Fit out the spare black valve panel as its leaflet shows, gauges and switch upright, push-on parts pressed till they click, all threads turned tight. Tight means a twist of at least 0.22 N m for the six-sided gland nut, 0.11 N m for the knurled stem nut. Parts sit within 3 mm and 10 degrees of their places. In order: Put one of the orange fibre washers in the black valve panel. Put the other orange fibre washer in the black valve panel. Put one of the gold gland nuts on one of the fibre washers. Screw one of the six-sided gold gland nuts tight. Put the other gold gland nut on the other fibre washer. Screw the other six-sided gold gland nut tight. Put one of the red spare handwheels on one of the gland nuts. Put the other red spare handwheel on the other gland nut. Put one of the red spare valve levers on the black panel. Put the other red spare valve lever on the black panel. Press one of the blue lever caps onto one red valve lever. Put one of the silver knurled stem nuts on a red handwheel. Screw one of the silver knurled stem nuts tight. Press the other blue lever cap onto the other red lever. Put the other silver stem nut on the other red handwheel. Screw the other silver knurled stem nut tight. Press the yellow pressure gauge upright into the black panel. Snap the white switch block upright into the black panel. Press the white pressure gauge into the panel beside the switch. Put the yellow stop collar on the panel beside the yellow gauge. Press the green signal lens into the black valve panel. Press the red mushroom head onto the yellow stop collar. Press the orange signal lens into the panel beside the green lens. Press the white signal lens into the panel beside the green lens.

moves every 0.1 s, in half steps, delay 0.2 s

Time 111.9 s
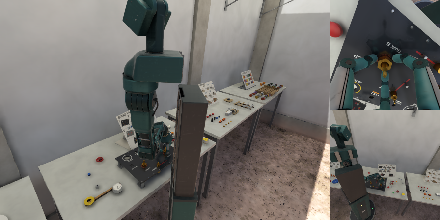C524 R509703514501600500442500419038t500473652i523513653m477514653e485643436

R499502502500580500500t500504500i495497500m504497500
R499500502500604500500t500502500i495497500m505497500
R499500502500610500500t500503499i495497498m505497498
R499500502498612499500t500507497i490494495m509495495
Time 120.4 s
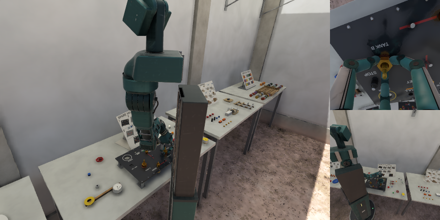C524 R509704514500600501401499513025t500479651i518510651m482511651e484638449

R502498501500610500500
R500498500500598500500t500506498i493496497m507496497
R500498500500562500500t500501499i498499499m502499499
R500498500499512502500t500499500i501500500m499500500
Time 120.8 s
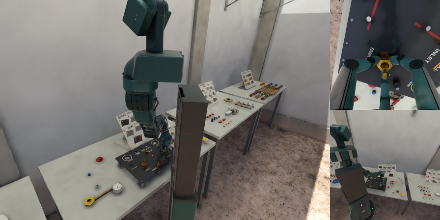C524 R509704514500600500440500580025t500479652i518510651m482510651e488629464

R500498500499450502500t500499500i501501500m499501500
R500500500502406501500t500498500i501501500m498501500
R498500499502388501500t500498500i502501500m498501500
R498500499501386498500t500498500i502501500m497502500
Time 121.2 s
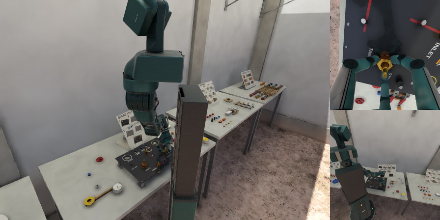C524 R509703515500600500434500576029t500477652i520511652m480511651e489627466

R500500500501386498500i502501499
R501502498500386500500t500499499m499500499
R501502498500386500500t500499500i502501500m499500500
R500500497501388498500t500499500i502501501m499501501
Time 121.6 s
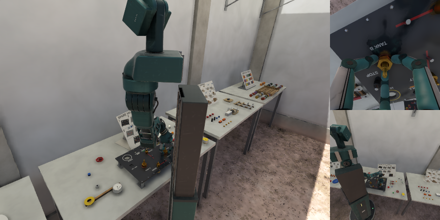C524 R509703515499600499400499491035t500474652i522513651m478513651e484639448

R500500497503390500500t500499501
R501500498503402500500t500502501i499499501m501500501
R502500501503442500500t500504500i496498500m503498500
R500500500502492501500t500505500m504498500
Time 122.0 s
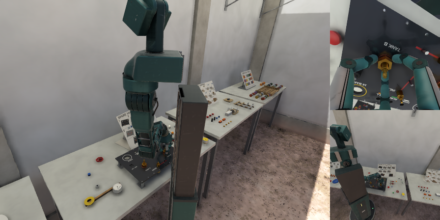C524 R509703514500600500436500423038t500473652i524514652m477514652e485643436

R498502499499548502500t500505500i496497500m504498500
R497502500499588502500t500505500i496498500m504498500
R499502502500606500500t500500499i499499500m499500500
R500502500500610500500t500504498i495497498m505497498
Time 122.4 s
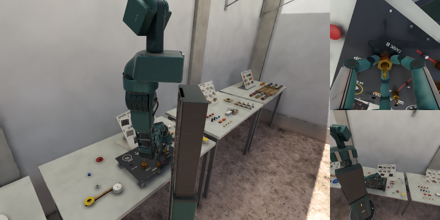C524 R509703514500600500425500434030t500477653i520512653m480512653e485643437

R500500500498612499500t500509496i490494495m510494495
R499500502498612499500t500512495i486492493m514492493
R499500502497612500500
R500498500499612502500
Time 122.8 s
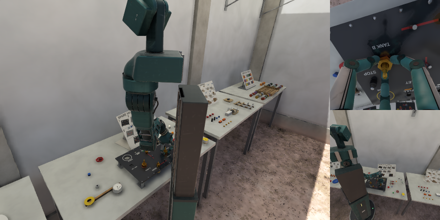C524 R509703514500600501400500508027t500478652i519511652m481511652e484639448

R500498500500612500500
R500498500500604500500t500508497i490494495m509495496
R500498500499568502500t500503499i497498499m503498499
R500498500499524502500t500499500i501500500m499500500
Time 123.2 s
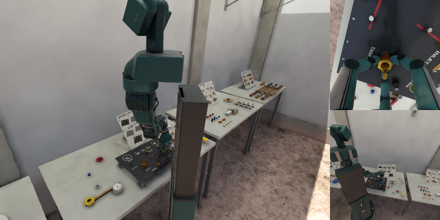C524 R509704514501600501445500583027t500479652i519511652m481511652e489627466

R500498500499462502500t500499500i501501500
R499500502500412500500t500498500i501501500m499501500
R498500499500390500500t500498500i502501500m498501500
R498500499500386500500t500496500i503502500m497502500
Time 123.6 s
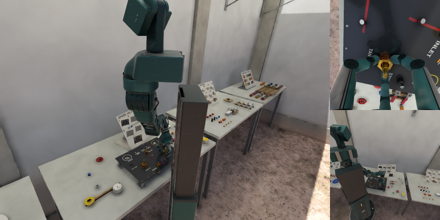C524 R509703515500600500430500571030t500476652i520512652m480511652e488629464

R500500500500386500500
R501500498500386500500m498501500
R500502497501386498500
R500502497503386500500i501501500m499501500
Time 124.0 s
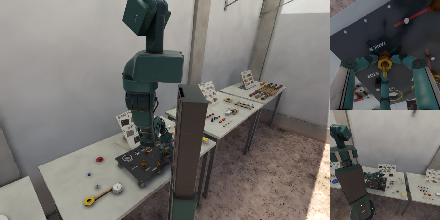C524 R509703515500600499400500506037t500473652i523513652m478513652e485636453

R500500497502388501500
R500500500502396501500t500502500i498499500m501499500
R502500501503434500500t500505500i496498500m503498500
R502500501503478500500
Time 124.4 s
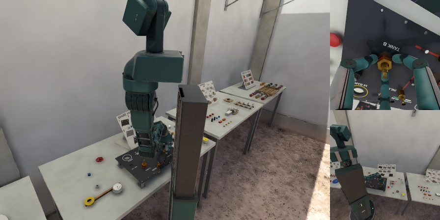C524 R509703514500600499434499425038t500473652i524514652m477513652e485643437

Rt500505500i496498500m503498500
Rt500505500i496498500m503498500
Rt500501500i499499500m501500500
Rt500504498i494496497m505497498
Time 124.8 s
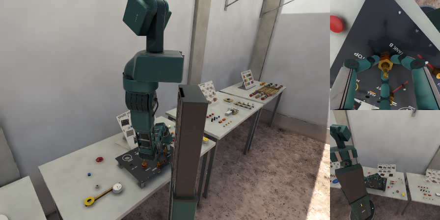C524 R509703515500600500442501419030t500478653i521512653m479512652e485643435

R498502499499506502500t500508496i489493494m510494495
R498502499499540502500t500511495i486492493m513492493
R498500499500580500500
R498500499498602499500m512493495
R498500499498610499500
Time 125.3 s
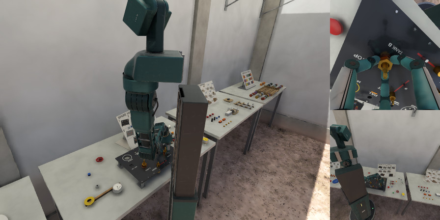C524 R509704514499600500427500431027t500479652i519511652m481511651e485643438

R498500499500612500500
R497500500500612500500
R499500502497612500500
R499498502497612500500
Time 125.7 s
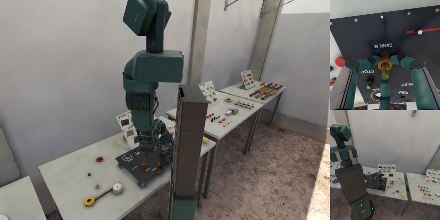C524 R509704514500600501400500504027t500479652i519511652m481511652e485637451

R499498502499612502500
R499498502500608500500t500508496i489494495m510494495
R500498500499578502500t500504498i496497498m504498498
R499498502499534502500t500499500i501500500m499500500
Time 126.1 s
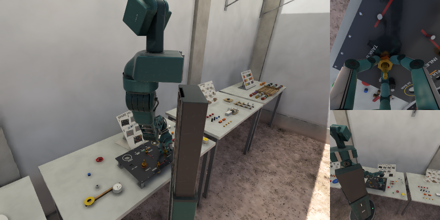C524 R509704514500600501434500575027t500479652i519511652m481511652e489627466

R499500502499474502500
R499500502500420500500t500499500i501501500m499501500
R500500500500394500500t500498500i502501500m498501500
R498500499500388500500t500496500i503502500m497502500
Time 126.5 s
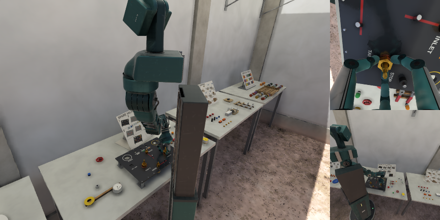C524 R509704515500600500440500580030t500477652i520512652m480511652e488628464

R498500499500386500500
R500500497501384498500
R501500498501386498500
R500500497500386500500t500499500m499501500
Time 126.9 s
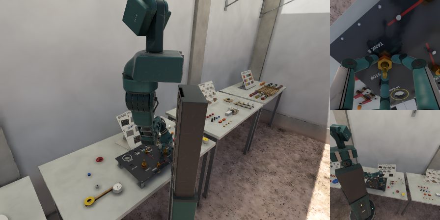C524 R509704515499600500401500510037t500473652i523513652m477513652e484638450

R500500497502388501500i501501500
R500502497502392501500t500501500i499500500
R502500501503426500500t500505500i496498500m503498500
R502500501503472500500
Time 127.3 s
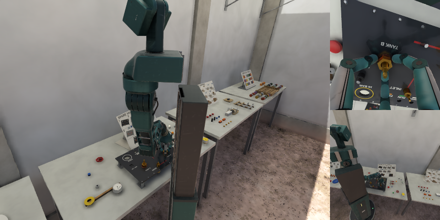C524 R509703514500600499425499433038t500472652i524514652m476514652e485643437

R500502500500528500500t500505500i496498500
R498502499499576502500t500505500i496498500m503498500
R498500499500602500500t500501500i499499500m501500500
R498502499500610500500t500505498i493496497m506497498
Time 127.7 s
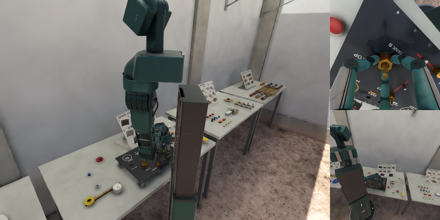C524 R509703514500600500436500423031t500477653i521512652m479512652e485643436

R497502500500612500500t500509496i488493494m511494495
R499500502500612500500t500511495i486492493m513493494
R499500502497612500500
R499500502497612500500i488493494
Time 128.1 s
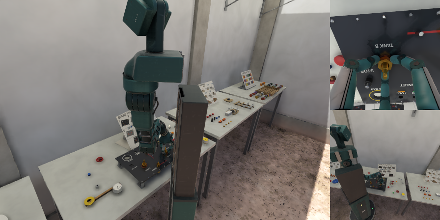C524 R509704514500600501401500490029t500478653i519511652m480512652e484639447

R499498502499612502500
R499498502499612502500m510494495
R500498500499586502500t500505498i494497498m505497498
R500498500499544502500t500500499i500500501m500500501
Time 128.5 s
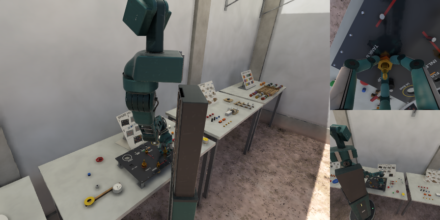C524 R509704514500600501424500565027t500478652i519511652m481511651e487631462

R499500502499486502500t500499500i501500500m499500500
R499500502499430502500t500499500i501501500m499501500
R500500500500396500500t500498500i502501499m498501499
R498500499500388500500t500497500i503502500m497502500
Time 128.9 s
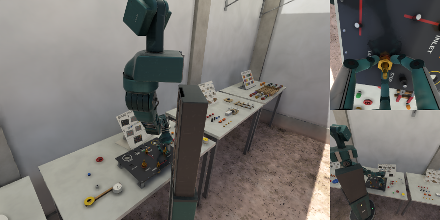C524 R509704514500600500449500586030t500477652i520512653m480512652e490626467

R500500497500386500500t500497500m498501500
R500500497501386498500
R500500497501386498500t500499500
R498502499500386500500t500499500i501501500m499501501
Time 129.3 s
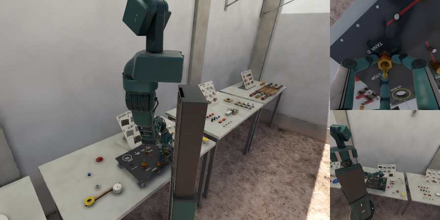C524 R509704515499600500403499524036t500473652i523513652m477513652e485635454

R501502498500388500500
R501500498502390501500
R500500500503418500500t500505500i496498500m504498500
R500500500503462500500
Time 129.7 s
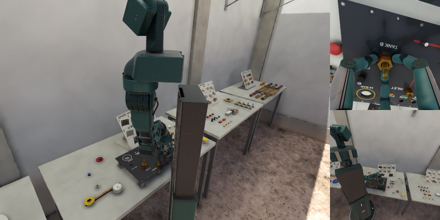C524 R509704514500600499423499436039t500472652i524514652m476514652e485643438

R498502499502516501500t500505500i496498500m505497500
R498502499500566503500t500505500i496498500m505497500
R500502500499598502500t500503499i497498499m504498499
R500502500500610500500t500507497i492495496m508495496
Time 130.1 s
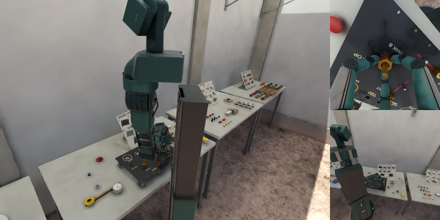C524 R509704514500600500433500426031t500476653i521512653m479512653e485643437

R500502500498612499500t500510495i487492493m513492493
R500500500498612499500t500511495i487492493
R499500502498610499500m513492493
R499498502500610500500i488493494
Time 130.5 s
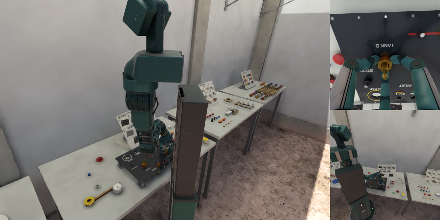C524 R509704514500600500400500496028t500478652i519511652m481511652e484638450

R500498500500612500500
R500498500499612502500m512493494
R500498500499592502500t500506498i493496497m507496497
R500498500499552502500t500501500i499500500m501500500
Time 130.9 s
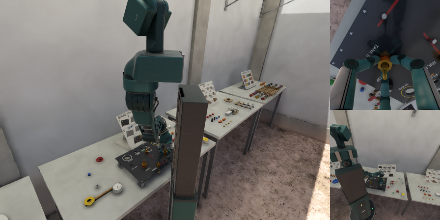C524 R509704514500600501422500563028t500478652i519511652m481511652e487631461

R500498500500498500500t500499500i501500500m499500500
R500498500502440501500t500499500i501501500m499501500
R499500502502402501500t500498500i501501500m498501500
R498500499500388500500t500497500i502501500m497501500
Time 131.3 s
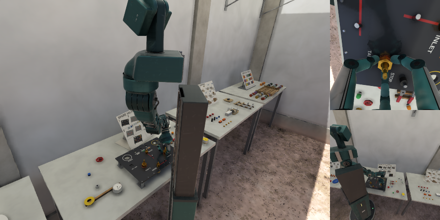C524 R509704514500600500446500584031t500476652i521512652m480512652e489627466

R500500497501386498500t500497500i502501500m497502500
R501500498501384498500i502501500
R501500498501386498500t500499500i502501500
R500500500501386498500t500499500
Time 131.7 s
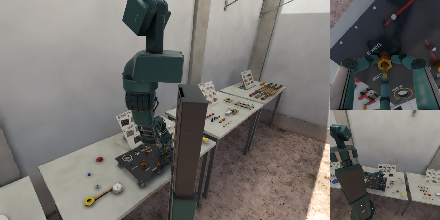C524 R509704514499600500404499529035t500474652i522513652m477513652e485635455

R498502499501386498500
R498500499502390501500
R501500498502410501500t500505500i497498500m504498500
R503500500503454500500
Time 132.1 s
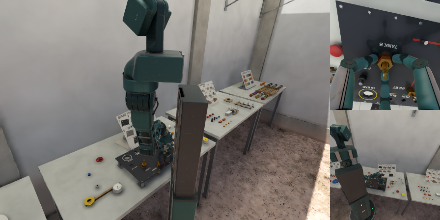C524 R509704514500600499415500448039t500472652i524514652m476514652e484642440

Rt500505500i496498500m504497500
Rt500500499i496498500m502499500
Rt500499500m500500499
Rt500505499i496498499m505497498
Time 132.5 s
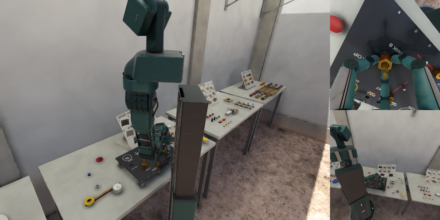C524 R509704514500600500442500418032t500476653i521512652m479512653e485643435

Rt500509497i492496496m510494496
R499500502500516500500t500509497i491495496m511494496
R500500500499556502500i491495496
R500500500499592502500
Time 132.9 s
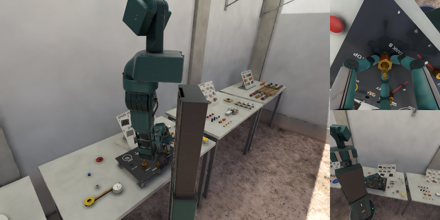C524 R509704514500600500441500419029t500477652i520511652m480511652e485643436

R499500502500606500500t500508497i491495496
R499500502500610497500t500509496i490494495m511494495
R500500500498612499500t500510496i488493494m513493494
R499500502500612500500t500511496m514493494
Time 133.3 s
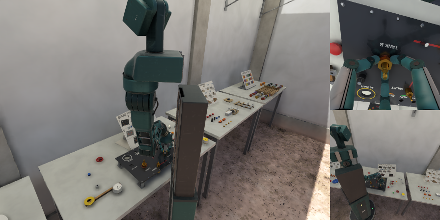C524 R509704514499600500407499462028t500477652i520511652m480511652e484641442

R499500502500612500500i488493494
R499500502499610502500
R500498500499612502500
R500498500499598502500t500507497i492495496m509495496
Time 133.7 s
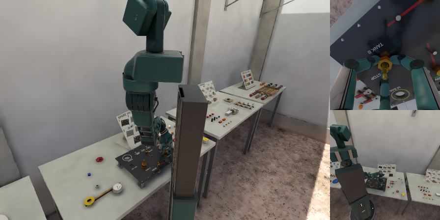C524 R509704514500600501414500551028t500478652i519511652m481511652e486631461

R500498500499560502500t500502499i498499499m502499499
R500498500500512500500t500499500i501500500m500500499
R500500500500452500500m499500500
R499500502502408501500t500499500i501500500m499501500
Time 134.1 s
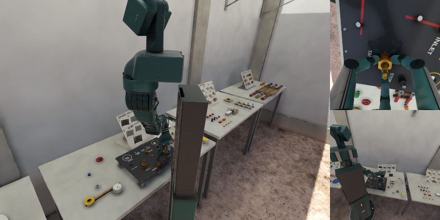C524 R509704514500600500454500589031t500476653i521512652m480512653e490625468

R498500499500388500500t500498500i501501500m498501500
R498500499500386500500t500497500i502501500m497502500
R498500499500386500500t500497500i502501500
R501500498501386498500i502501500m498501500
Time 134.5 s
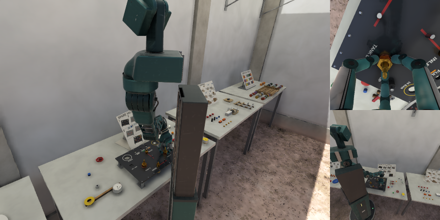C524 R509704514500600500409500542034t500474653i522513652m478513652e485635456

R501500498501386498500
R501500498502386501500
R498500499502388501500
R500500500503402500500t500504500i497499500m503498500
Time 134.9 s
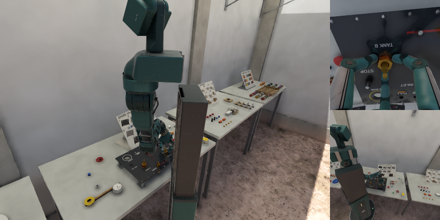C524 R509704514500600499404500471039t500472653i524514652m476514652e484640444

R502500501503444500500t500506500i496498500m504498500
R502500501503492500500i496498500m504498500
R500502500500536500500t500506500i496498500m504498500
R498502499500564500500t500503499i497498499m503498499
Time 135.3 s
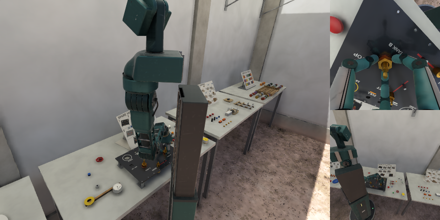C524 R509703514500600500442500418034t500475653i522513652m478513652e485643436

R498502499500576500500t500506497i493496497m508496497
R500500500500572500500m506496497
R500498500500548500500t500501500i499500500m501500500
R500498500500514500500t500498501i502501501m497502501
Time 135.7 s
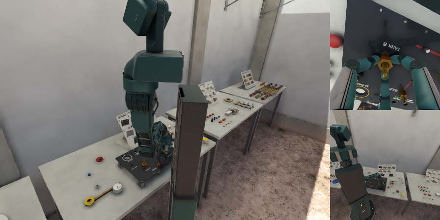C524 R509704514500600500412500452027t500479652i519511652m481511652e484642441

R500500500500468500500t500497501i503502501m497502501
R498500499500432500500t500497500i503502500m497502500
R500500497500416500500t500496500i504502500m497502500
R500498500500424500500t500505500i496498500m504498500
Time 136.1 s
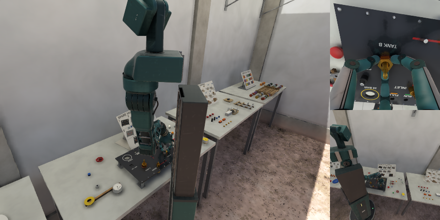C524 R509704514500600500414500449032t500476653i521512653m479512653e484642439

R502498501500456500500
R502500501500488500500t500501499
Rt500505498i496498498m504498498
Rt500509496i491495495m510495495
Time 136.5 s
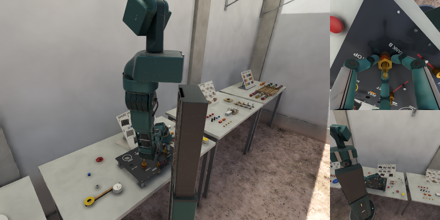C524 R509703514500600500442500418031t500477654i521512653m479512653e485643436

Rt500513495i486492493m514492493
Rt500513495i485492493m515492493
R498500499500502500500t500514494i484491492m516491492
R498500499500504500500t500514494i483490492m517490492
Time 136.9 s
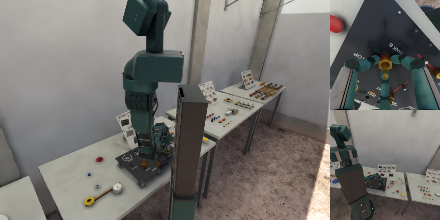C524 R509704515500600500442500419029t500478653i520512652m480512652e485643436

R498500499500512500500m517490491
R498500499500534500500
R498500499500556500500
R500500500500568500500
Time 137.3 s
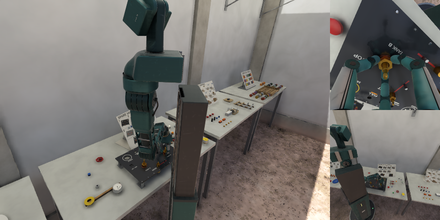C524 R509704514500600500436500423028t500478653i520512652m481511652e485643436

R500498500500570500500
R500498500500570500500
R500498500500570500500t500513494i486492492m514492493
R500498500500570500500
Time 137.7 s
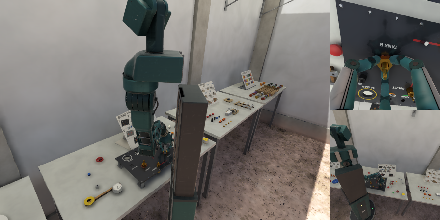C524 R509704514500600500405500468025t500479652i518510652m482510651e484641443

R500498500498566499500
R500500500498552499500
R500500500500490500500 B500500500
hold
